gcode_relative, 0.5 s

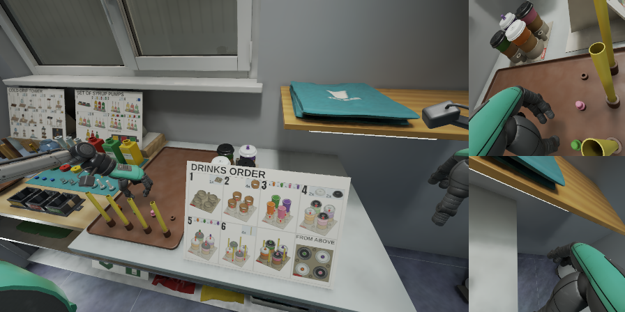R 426 -284 295, 0 0 -100, 89 -46 0, 96, tips 15 -12 123, 21 106 124, 4 106 125, -13 107 122, -28 104 102. L 426 483 84, -6 9 -99, -70 71 10, 26, tips 15 -26 124, 24 -67 125, 6 -67 125, -10 -40 66, -22 -39 59. Base. Camera 124 24 554, 77 23 -59, 27 -96 -2

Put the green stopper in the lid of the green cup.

T2 G91 G1 X-19.7 Y12.9 Z-11.8 A-0.1 B0.3 C-0.5 S26.4
